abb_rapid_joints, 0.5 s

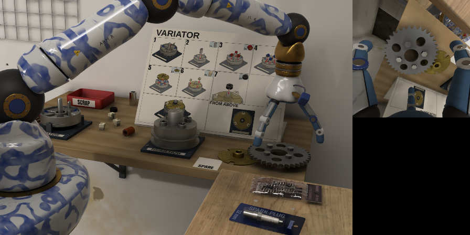R joints 32 51 -8 57 6 72 -146, 546 -352 71, -1 0 -100, -30 95 1, 142, tips 0 -90 141, 78 45 142, -78 45 142. Torso joints 506. Base. Camera -496 -750 473, 79 53 -32, 57 -82 3
MoveAbsJ [32.2,51.1,-7.5,57.4,5.9,72.5,-146.5], vmax, fine, tool0;
g_MoveTo 142.1;
Set_thumb [0.0,-90.2,141.5];
Set_index [77.9,45.2,141.7];
Set_middle [-77.6,45.0,141.9];
Set_torso [506.2];
Set_base [0.0,0.0,0.0];

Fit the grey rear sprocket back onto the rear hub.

MoveAbsJ [32.2,52.3,-7.5,59.7,6.0,68.7,-145.3], vmax, fine, tool0;
Set_thumb [0.0,-90.1,141.6];
Set_index [77.7,45.4,141.5];
Set_middle [-77.8,45.4,141.5];
Set_base [-0.1,0.1,0.0];
